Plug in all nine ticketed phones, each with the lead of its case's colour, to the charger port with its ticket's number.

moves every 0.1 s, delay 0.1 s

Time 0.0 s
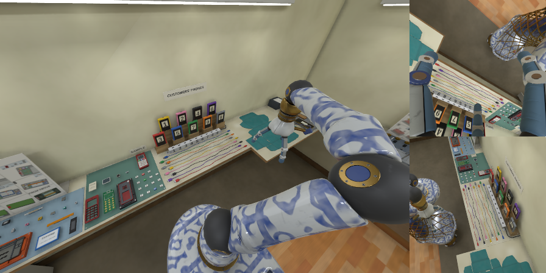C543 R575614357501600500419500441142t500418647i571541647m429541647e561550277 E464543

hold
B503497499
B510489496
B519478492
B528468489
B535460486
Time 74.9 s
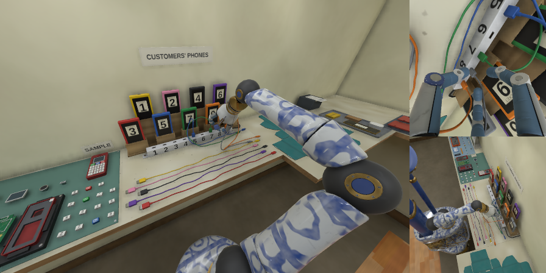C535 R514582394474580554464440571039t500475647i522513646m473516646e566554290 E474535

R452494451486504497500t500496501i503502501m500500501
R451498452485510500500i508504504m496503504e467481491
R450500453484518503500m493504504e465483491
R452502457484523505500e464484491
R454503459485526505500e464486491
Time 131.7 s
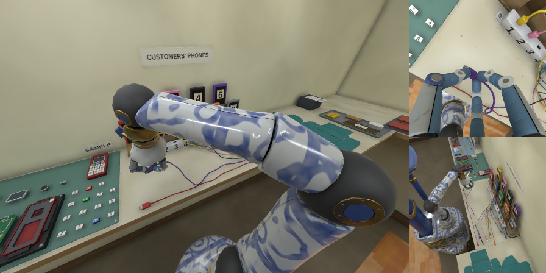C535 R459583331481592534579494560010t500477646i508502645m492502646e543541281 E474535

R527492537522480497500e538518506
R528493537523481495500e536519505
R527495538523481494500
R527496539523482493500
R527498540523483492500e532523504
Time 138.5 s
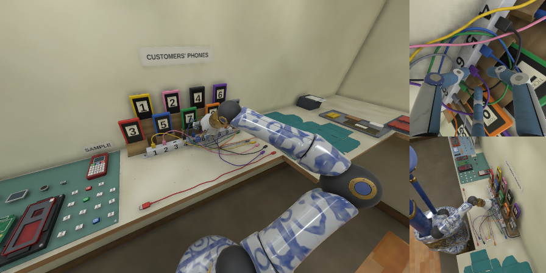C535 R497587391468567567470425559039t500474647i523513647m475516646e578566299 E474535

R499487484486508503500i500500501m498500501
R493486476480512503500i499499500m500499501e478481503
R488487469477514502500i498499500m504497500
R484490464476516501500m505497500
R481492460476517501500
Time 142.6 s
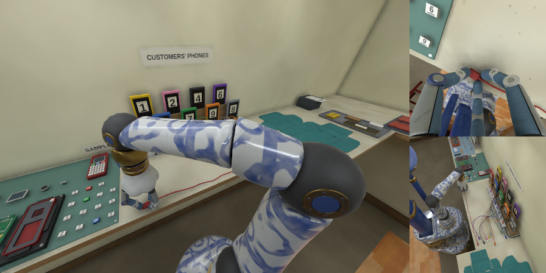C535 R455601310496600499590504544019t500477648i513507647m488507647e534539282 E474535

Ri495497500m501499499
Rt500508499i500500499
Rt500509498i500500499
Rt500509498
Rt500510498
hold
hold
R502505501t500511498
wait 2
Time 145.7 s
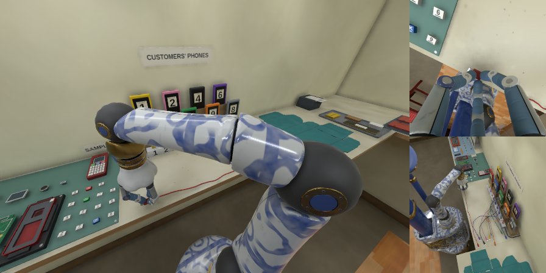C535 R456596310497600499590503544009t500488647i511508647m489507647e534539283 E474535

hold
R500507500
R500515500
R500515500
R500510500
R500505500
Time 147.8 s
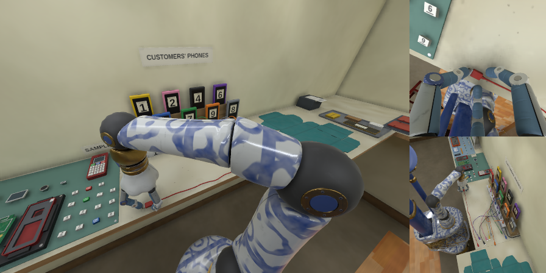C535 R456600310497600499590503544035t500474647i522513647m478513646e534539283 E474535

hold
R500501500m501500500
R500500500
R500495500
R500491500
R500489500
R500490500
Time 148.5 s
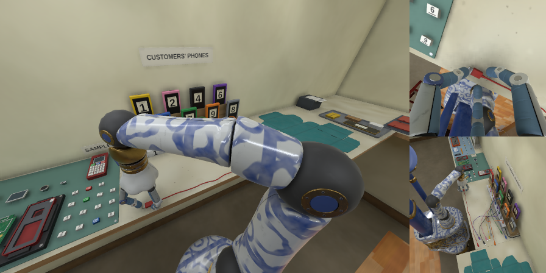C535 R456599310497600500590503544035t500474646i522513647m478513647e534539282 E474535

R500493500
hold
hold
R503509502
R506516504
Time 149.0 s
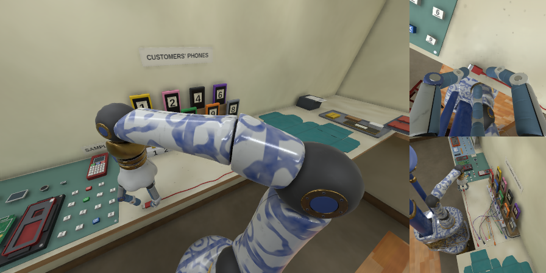C535 R456596310497600499590503544035t500474646i522513647m478513647e534539282 E474535

R505515503
R502510501
R500505500
hold
Rt500500501
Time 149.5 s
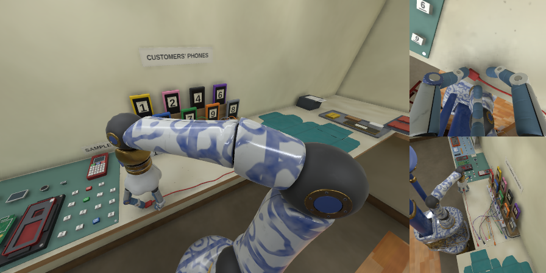C535 R457601311497600499590503544035t500474646i522513647m478513647e535539282 E474535

hold
Rt500499501i497498500m503498500
Ri495497500m505497500
hold
Ri495497500m505497500
Ri495497500m505497500
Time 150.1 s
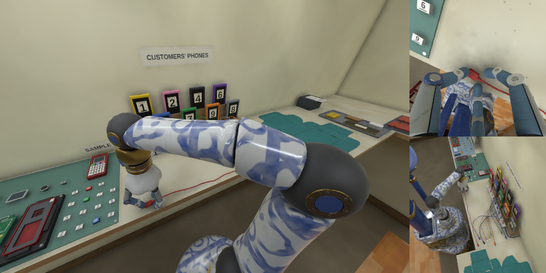C535 R457601311497600499590503544029t500474646i518510647m482510647e535539282 E474535

Ri495497500m505497500
Ri495497500m505497500
Ri495497499m505497499
Ri495497499m505497499
Ri495497500m505497500
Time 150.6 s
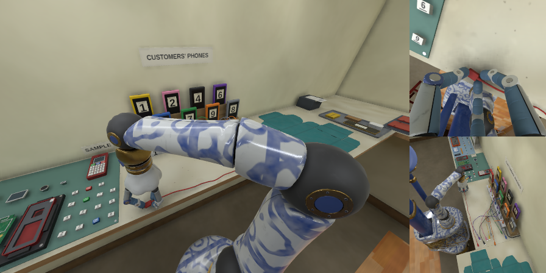C535 R457601311497600499590503544018t500474646i511506647m489507647e535539282 E474535

Ri496498500m500499500
Rt500506498i493496496m507496496
R500503500t500507498i492496495m508495495
hold
R500502500t500507498i492495495m509495495
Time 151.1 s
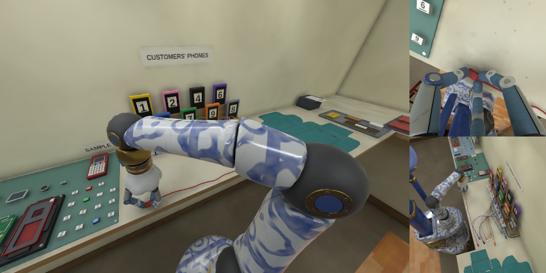C535 R457601311497600499590503544015t500475646i509505647m490506647e535539282 E474535

Rt500508498i491495495m510494495
R500501500t500508498i490494494m511494494
R500500500
R500498500t500507498i488493493m512493493
R500495500t500508497i487493492m513492492
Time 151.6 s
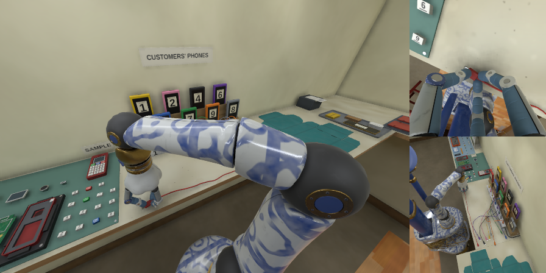C535 R457601311497600499590503544011t500478646i509504646m491505646e535539282 E474535

R500491500500500500500t500510496i486493491m515492491
R500488500t500511495i485492490m516492490
R500488500t500512495i484492490
R500492500t500513495i483492489m517491489
Rt500514494i482491488m518491488
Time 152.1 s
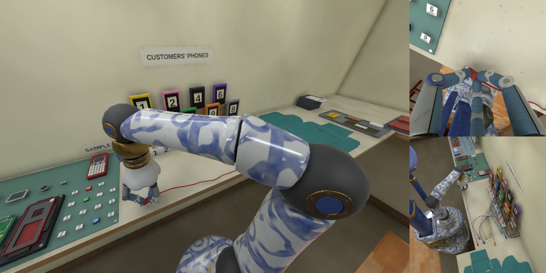C535 R457596311497600499590503544010t500478646i508503646m492503646e535539282 E474535

hold
hold
R505489502505500502500e513503505
R510479504511498505500
R512475510515491506500
R509479516518484505500
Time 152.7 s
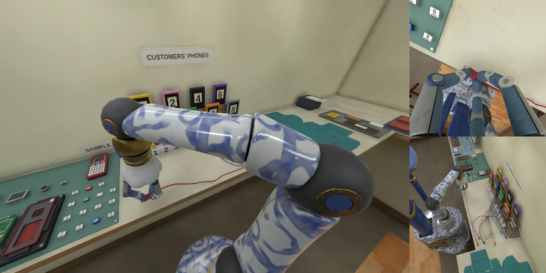C535 R459592312494600506589503545010t500478646i508503646m492503646e540540283 E474535

R507483522520481504500
R507485525521480503500
R506488527521481501500e522510508
R505490529521481500500e521511509
R504492530522481499500e520511508
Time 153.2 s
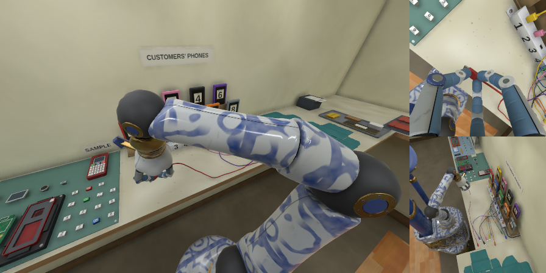C535 R463582324480591536571488570010t500478646i508503646m492503646e552545286 E474535

R504493531522482497500e519511506
R503495532523482496500e517510506
R503497532523483495500e516510505
R503498533523484493500e515510505
R502499534523485492500e513510504
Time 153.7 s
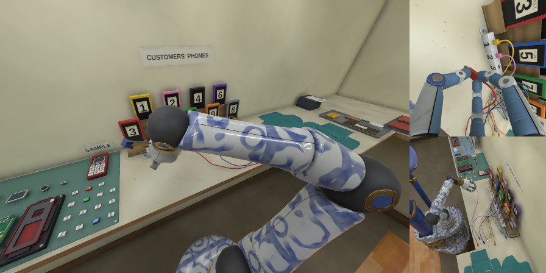C535 R464579341469574560544455578010t500478646i508503646m492503646e562550289 E474535

R501501534523486491500e511509503
R501502534523486490500e510507502
R501504535523487489500e507505501
R501507535523488487500e504503501
R500511535519488484500
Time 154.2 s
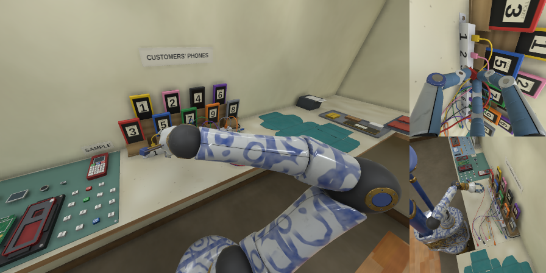C535 R465578360462551577513421559010t500478646i508503646m492503646e567554291 E474535

R499515534515488482500
R499517527510492485500
R498517518505495490500
R499511509
R500504503501499499500
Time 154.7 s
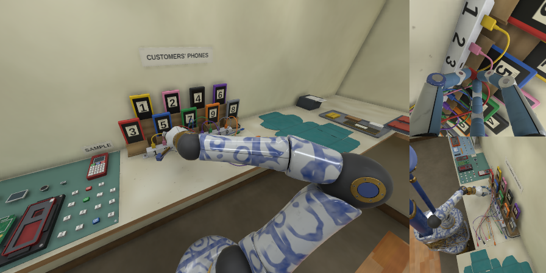C535 R464585374460543581482410539010t500478646i508503646m492503646e564553293 E474535

hold
R500500500
hold
R499502500
R499503501500501501500e500501503
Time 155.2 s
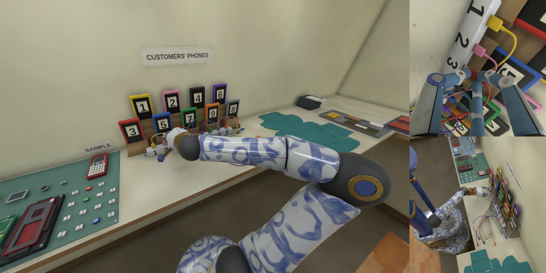C535 R464586375460542581481409538010t500478646i508503646m492503646e564553293 E474535

R500503503e500501504
R501502504
R501501505
R501500505
R501500503
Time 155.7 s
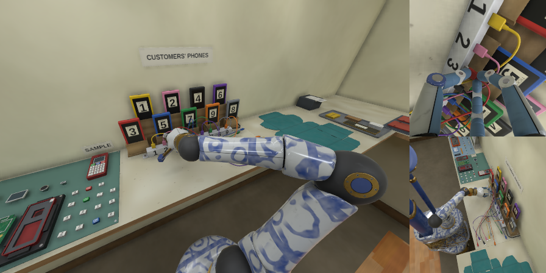C535 R464588377460542581482409538010t500478646i508503646m492503646e563553294 E474535

R501501502
R500502501
R500504501
R500506500
R500507500
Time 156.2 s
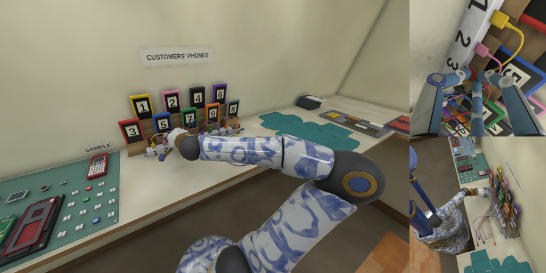C535 R464588378460542582482409538010t500478646i508503646m492503646e563553294 E474535

hold
Rt500513494i481490488m519489488
hold
hold
R500507500
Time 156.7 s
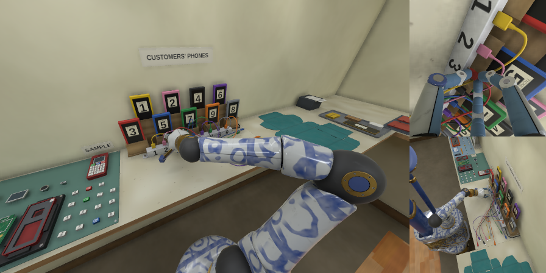C535 R464590378460542582482409538010t500480646i508505646m492505646e563553294 E474535

R500510500498500499500
R500509501492500496500
R500507501486500493500e493498508
R500505501482500491500t500511495i480485486m520485486
R499504502481500491500t500504498
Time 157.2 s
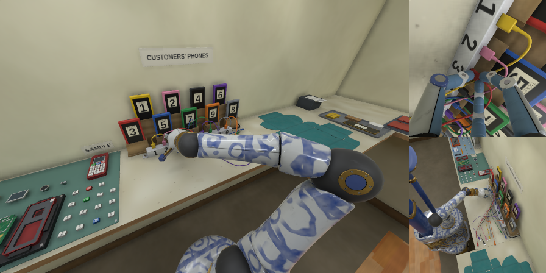C535 R465591378462550578479414545005t500488642i508507647m492507647e562552296 E474535

R499504502481500491500m520486486
R499505502484500492500
Ri479487486
R500507501496500498500
Rm521487486
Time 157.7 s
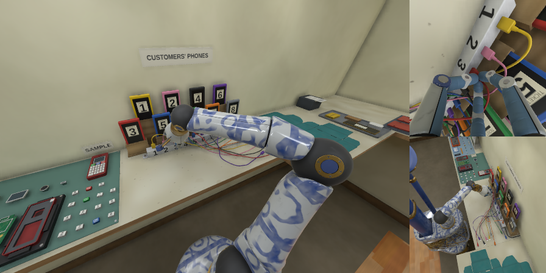C535 R464590378469572562469431565002t500493640i508505646m492506647e556551302 E474535

hold
R500500501500500500500
hold
Rt500501500
R500503499
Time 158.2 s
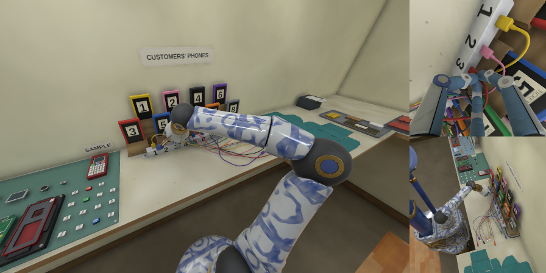C535 R464589378469572562469431565000t500492640i508502646m492502646e556551302 E474535

hold
R500502499t500501500i480491487m520491487
R500501499t500495502i490497493m510496493
R500500499t500487505i505506499m495505499
Rt500483506i513511500m487510500
Ri515512501m486511501
R501498498i512508501m488508501
R502496497m495504501
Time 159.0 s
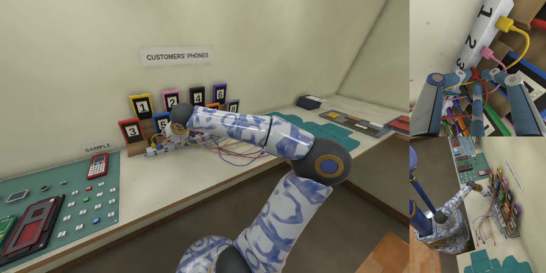C535 R464589378469572562469431566025t500477646i517510646m483509646e556551302 E474535

R503493494m497502500
R504490491i502502501m499500500
R506486488i501501501m500499500
R508483484i499500500m501499500e509503495
R511478478i498499500m501500500e512505494
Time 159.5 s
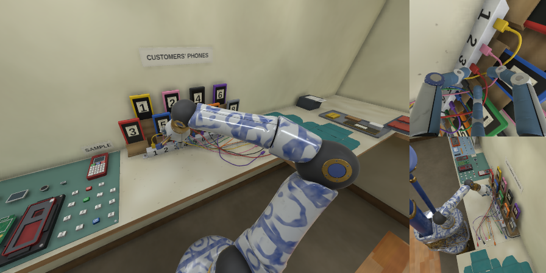C535 R466585374469572562469431566036t500475647i523514647m478513646e558551300 E474535

R512477475e513505492
R510482479i499499500
R507488486
R504494493
hold
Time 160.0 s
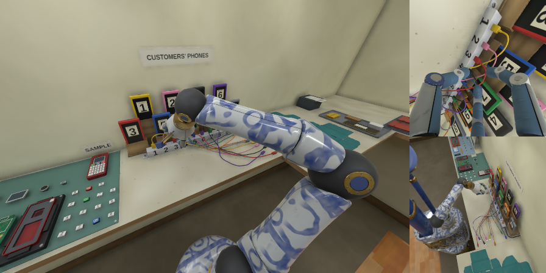C535 R471576364469572562469431566034t500475647i522513647m478513646e563553296 E474535

hold
hold
R500497500
R500491500e500491501
R500483500e500482501
R500477500e499477500
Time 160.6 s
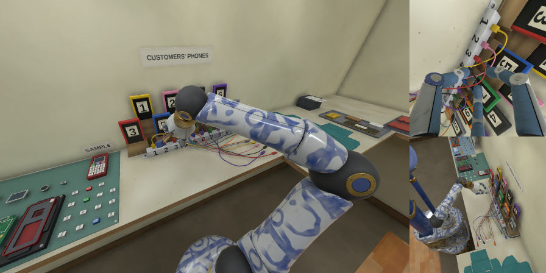C535 R472574363469573562469431566034t500475647i522513647m478513646e563553296 E474535

R500474500e498477500
R499474500e498477500
R499478500e499478500
R500479500e500479500
R501479500e500479500
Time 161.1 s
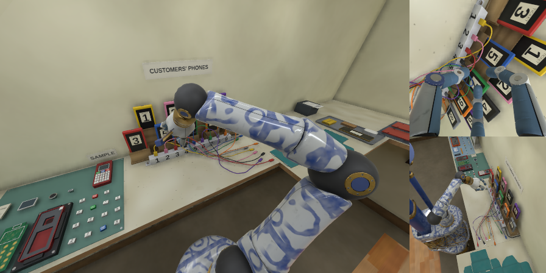C535 R472574363469573562469431566034t500475647i522513647m478513646e563553296 E474535

R500479500e500479500
R500482500e501480500
R500487500e502482501
hold
hold
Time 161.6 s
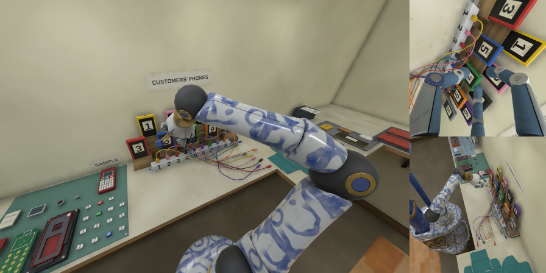C535 R472575363469573562469431566034t500475647i522513647m478513646e563553296 E474535

hold
hold
hold
Re499497495
R500499500e495491482
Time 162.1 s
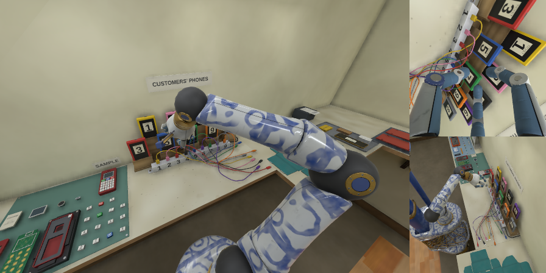C535 R472575363469573562469431566034t500475647i522513647m478513646e563553296 E474535

Re490486470
Re487485465
Re485486467
Re484488469
Re483490471
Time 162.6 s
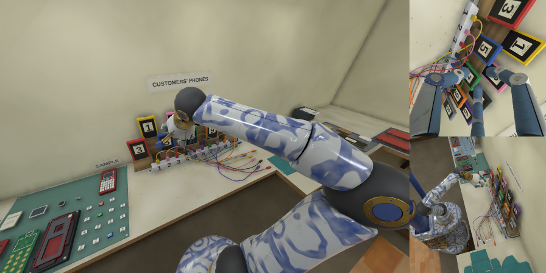C535 R472575363470573562469431566034t500475647i522513647m478513646e558547283 E474535

Re482491473
Re485493479
hold
hold
hold
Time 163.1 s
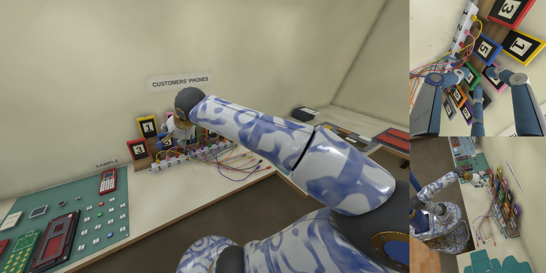C535 R472575363470573562469431566034t500475647i522513647m478513646e551543271 E474535

R506495498497496495500
R514492495494490489500
R526494495491485484500
R538499496489482482500
R547504498487479482500
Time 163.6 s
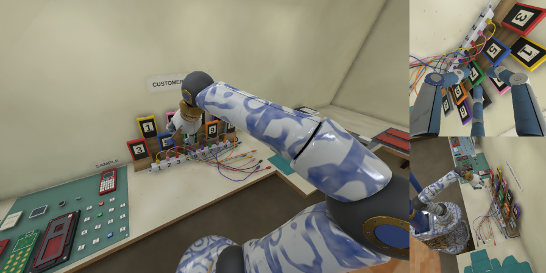C535 R480574361474583550449444565034t500475647i522513647m478513646e552544274 E474535

R553509499486478482500e511506518
R557514501487477483500e514508519
R561518502487476485500e516510519
R565521503486475487500e519513520
R567523504487475488500e521516521
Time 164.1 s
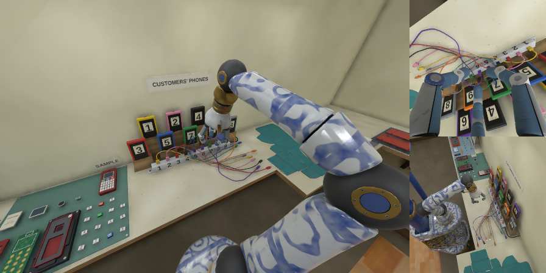C535 R509580360485597520414477545034t500475647i522513647m478513646e559548283 E474535

R566525505488475489500e523519520
R566527505490475491500e523520517
R566529506493475494500e520517506
R565530505496475496500e516512495
R564531506499474498500e520515494
